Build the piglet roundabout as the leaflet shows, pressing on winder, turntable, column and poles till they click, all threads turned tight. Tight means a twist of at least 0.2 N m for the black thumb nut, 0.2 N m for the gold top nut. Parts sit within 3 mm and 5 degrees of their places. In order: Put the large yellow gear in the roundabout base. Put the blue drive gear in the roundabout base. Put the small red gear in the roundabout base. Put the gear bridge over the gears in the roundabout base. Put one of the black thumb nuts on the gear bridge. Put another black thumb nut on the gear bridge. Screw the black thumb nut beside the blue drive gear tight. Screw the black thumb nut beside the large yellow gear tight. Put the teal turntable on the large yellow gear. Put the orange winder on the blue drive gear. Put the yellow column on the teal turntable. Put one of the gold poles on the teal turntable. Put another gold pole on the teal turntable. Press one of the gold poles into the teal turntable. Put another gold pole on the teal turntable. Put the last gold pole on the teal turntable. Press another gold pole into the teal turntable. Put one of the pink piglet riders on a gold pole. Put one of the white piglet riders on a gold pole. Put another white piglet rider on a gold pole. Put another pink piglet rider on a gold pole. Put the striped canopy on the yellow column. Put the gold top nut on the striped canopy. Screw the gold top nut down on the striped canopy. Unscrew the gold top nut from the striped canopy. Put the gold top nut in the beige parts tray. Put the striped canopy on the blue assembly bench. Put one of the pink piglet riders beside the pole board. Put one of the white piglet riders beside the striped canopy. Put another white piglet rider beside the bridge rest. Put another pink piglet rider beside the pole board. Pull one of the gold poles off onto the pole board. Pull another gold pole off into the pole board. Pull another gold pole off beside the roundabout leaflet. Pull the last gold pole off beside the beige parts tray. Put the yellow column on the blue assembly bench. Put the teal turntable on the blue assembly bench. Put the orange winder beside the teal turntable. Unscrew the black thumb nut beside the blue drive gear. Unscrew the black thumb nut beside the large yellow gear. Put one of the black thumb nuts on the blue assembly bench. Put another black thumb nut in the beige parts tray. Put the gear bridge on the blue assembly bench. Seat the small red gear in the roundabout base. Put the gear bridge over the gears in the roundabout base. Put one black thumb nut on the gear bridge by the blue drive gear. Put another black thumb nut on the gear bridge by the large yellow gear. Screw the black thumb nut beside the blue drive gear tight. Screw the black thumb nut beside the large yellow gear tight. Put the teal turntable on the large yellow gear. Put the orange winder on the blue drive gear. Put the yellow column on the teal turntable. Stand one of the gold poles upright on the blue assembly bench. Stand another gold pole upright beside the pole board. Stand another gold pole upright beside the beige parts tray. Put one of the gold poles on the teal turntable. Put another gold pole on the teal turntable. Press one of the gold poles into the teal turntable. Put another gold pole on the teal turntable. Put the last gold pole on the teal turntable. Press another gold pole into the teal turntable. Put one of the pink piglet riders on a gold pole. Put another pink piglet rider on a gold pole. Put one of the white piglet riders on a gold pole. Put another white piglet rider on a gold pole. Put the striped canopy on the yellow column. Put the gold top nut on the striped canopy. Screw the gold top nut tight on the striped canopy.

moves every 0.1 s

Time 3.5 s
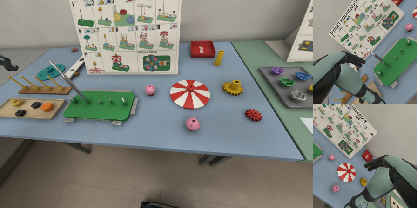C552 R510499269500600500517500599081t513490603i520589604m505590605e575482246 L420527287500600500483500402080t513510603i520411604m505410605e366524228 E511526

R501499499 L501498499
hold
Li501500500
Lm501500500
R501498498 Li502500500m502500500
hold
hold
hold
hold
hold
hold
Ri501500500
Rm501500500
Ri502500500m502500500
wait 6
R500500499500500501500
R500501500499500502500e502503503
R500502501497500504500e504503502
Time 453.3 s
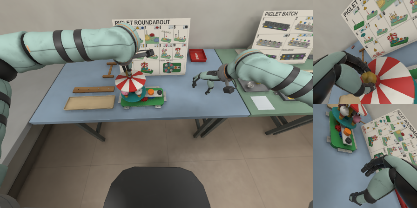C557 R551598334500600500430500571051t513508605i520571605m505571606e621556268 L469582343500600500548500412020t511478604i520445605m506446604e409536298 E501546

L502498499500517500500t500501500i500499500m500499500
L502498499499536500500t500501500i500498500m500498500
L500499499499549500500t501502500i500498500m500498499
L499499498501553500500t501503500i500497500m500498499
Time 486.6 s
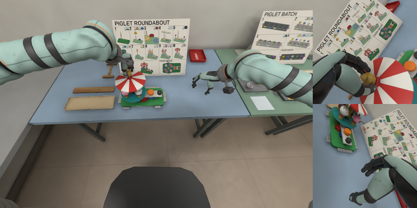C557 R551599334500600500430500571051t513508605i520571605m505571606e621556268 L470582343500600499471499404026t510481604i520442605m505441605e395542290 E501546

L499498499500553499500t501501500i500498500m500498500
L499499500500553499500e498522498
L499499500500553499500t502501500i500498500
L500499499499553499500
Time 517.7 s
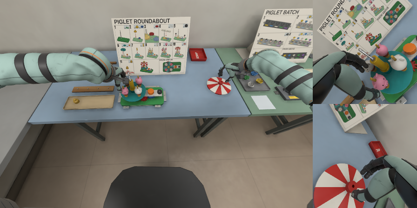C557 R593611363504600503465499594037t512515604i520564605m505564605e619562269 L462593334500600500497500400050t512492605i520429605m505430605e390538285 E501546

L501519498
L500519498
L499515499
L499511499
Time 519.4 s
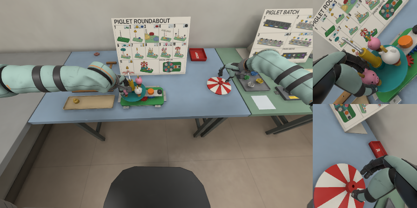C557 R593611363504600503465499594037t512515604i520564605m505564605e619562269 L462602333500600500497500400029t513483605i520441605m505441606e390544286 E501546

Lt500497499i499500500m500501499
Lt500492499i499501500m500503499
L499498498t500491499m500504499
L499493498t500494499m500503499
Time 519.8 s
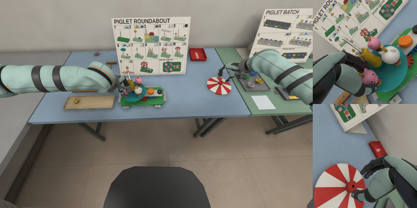C557 R593611363504600503465499594037t512515604i520564605m505564605e619562269 L462602333500600500497500400028t513481605i520440605m505440605e390544286 E501546

L500488499i500503499m500504499
L500483499t500495499
L500479499t500494499
L500477499
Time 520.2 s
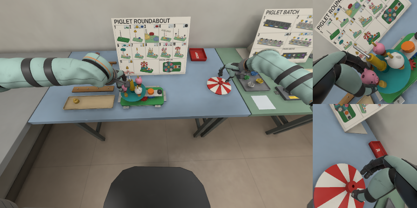C557 R593611363504600503465499594037t512515604i520564605m505564605e619562269 L462594333500600500497500400028t513482605i520441605m506441605e390540286 E501546

L499477499
L499477499
L500478499t500493499e503485499
L500486499m500504499e501490499
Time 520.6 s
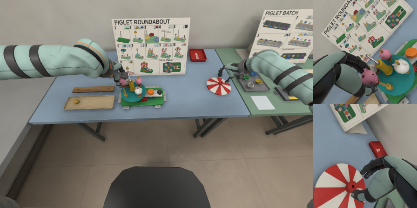C557 R593611364504600503465499594037t512515604i520564605m505564605e619562270 L462586334500600501497501400028t513482605i520441605m506441605e390535285 E501546

hold
hold
hold
L494492502t500492499m500505499
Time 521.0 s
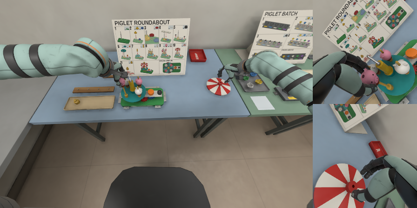C557 R593612364504600503465499594037t512515604i520564605m505564605e618562270 L462586334500600500497500400028t513482605i520441605m506441605e390534285 E501546

L487487507500499501500i499503500
L474498515500498501500
L463513522500498501500
L458520525500498501500
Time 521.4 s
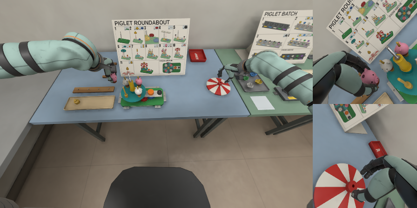C557 R593612364504600503465499594037t512515604i520564605m505564605e618562270 L449588342499600500500500400028t513482605i520441605m506441606e386535281 E501546

L457521526501497501500
L458521526501497500500
L459520526501497501500
L459520526501497501500
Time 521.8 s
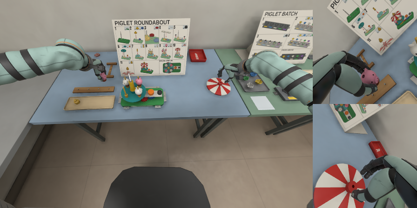C557 R593611364504600503465499594037t512515604i520564605m505564605e619562270 L431598355498600500504500400028t513482605i520441605m506441606e382540277 E501546

L458520526501497501500
L458520526501498501500
L459520526501498501500
L459521526501497501500
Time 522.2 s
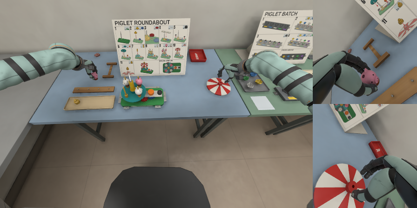C557 R593611364504600503465499594037t512515604i520564605m505564605e619562270 L412607367497600500508500400028t513482605i520441605m506441606e382546278 E501546

L461521524501497501500e510514511
L469520519
L480518512502499501500
L491511505
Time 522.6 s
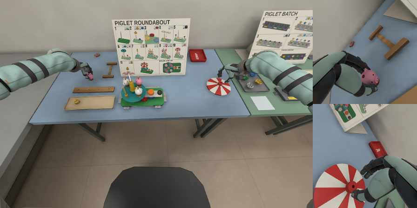C557 R593612363504600503465499594037t512515604i520564605m505564605e619562270 L400616374496600500510501401028t513482605i520441605m506441606e385552281 E501546

hold
hold
hold
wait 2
L501499499
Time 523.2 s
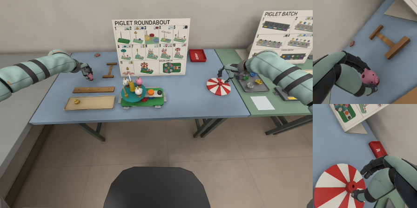C557 R593612364504600503465499594037t512515604i520564605m505564605e619562270 L400617375496600501510501401028t513482605i520441605m506441606e386553281 E501546

L502498499
hold
hold
hold
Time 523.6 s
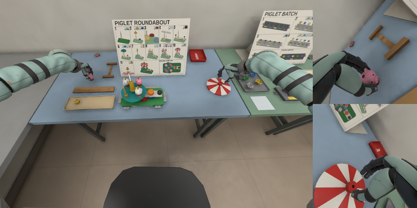C557 R593612364504600503465499594037t512515604i520564605m505564605e619562270 L401617375496600501510501401028t513482605i520441605m506441606e386553281 E501546

L499505498500499499500
L499510498
L500509499
L500506499501500499500
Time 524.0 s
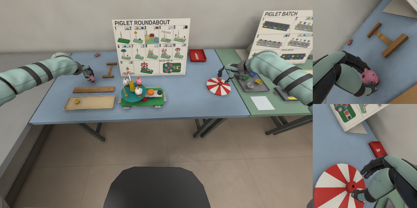C557 R593612363504600503465499594037t512515604i520564605m505564605e619562270 L401621375497600501511501401028t513482605i520441605m506441606e386554282 E501546

L500504498
L500503498
hold
hold
hold
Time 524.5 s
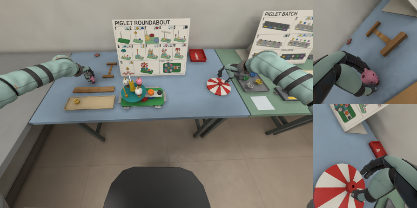C557 R593612364504600503465499594037t512515604i520564605m505564605e619562270 L401622374497600502511502401028t513482605i520441605m506441606e386556281 E501546

R480493494500494500500t500495500i500506500m500506500 Lt500496499i500502499m499503499
R460488489499487500500t500493500i500507500m500507500 Lt499500500i500501500m500501500
R453485486499484500500 Lt500501500i500499500m500499500
R451485486500484500500 Lt500501500i500498500m501498500
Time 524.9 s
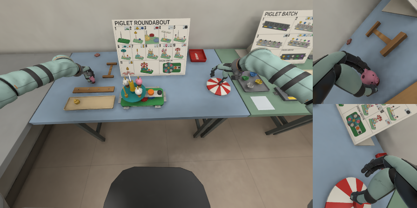C557 R579608360504600503451500587048t512509604i520570605m505570605e618561271 L401622374497600502511502401030t512483605i520441605m505441606e386556281 E501546

R449485486499483501500 L500498499t500502500i500497500m500497500
R449485486499483501500 L500496499t500503500i500496500m500497500
R450485486499484501500 L501487499t500507500i500492500m500492500
R450485486499483501500 L501477498t500508500i500491500m500491500
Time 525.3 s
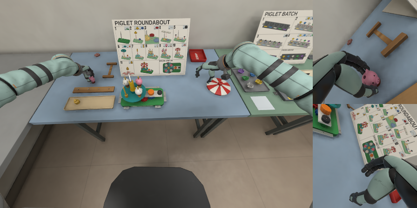C557 R557602354503600503431500572050t512508604i520570605m505571605e614561276 L401620374497600501511502401037t512486605i520436605m506436606e386555281 E501546

R450485486499483501500 L501473498
R451486486499484501500 L501475498
R451486486499484501500 L501484499
R451486487499483501500 L501493499
